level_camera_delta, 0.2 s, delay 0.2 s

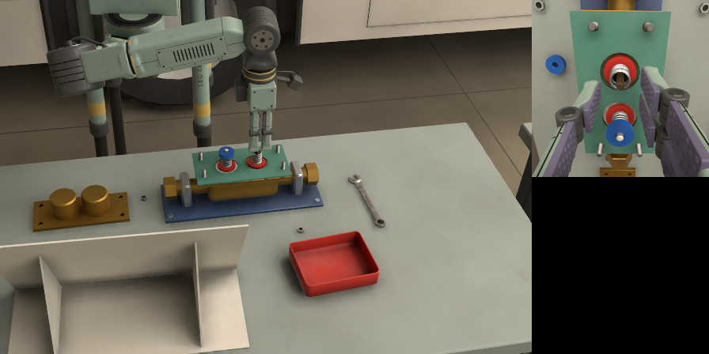R 12 967 1267, 0 100 0, 20 0 -98, 35. Base. Camera 1130, 2 65 76, 100 -3 0

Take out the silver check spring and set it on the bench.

R499514501500500500500 B500500500
